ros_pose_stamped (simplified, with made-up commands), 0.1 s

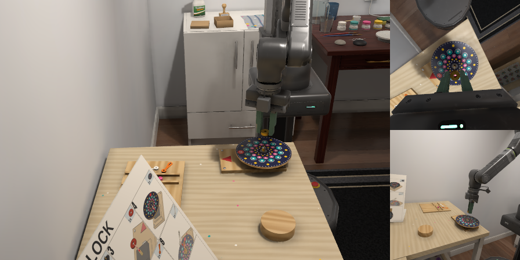R 468 -170 109, 0 0 -100, 46 89 0, 24. Camera 1432 -363 686, -86 -1 -51, 1 100 -3
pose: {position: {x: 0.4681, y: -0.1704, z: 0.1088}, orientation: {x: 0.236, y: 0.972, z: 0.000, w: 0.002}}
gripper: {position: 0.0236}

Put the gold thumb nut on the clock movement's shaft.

pose: {position: {x: 0.4677, y: -0.1710, z: 0.1083}, orientation: {x: 0.237, y: 0.971, z: 0.002, w: -0.002}}
gripper: {position: 0.0186}
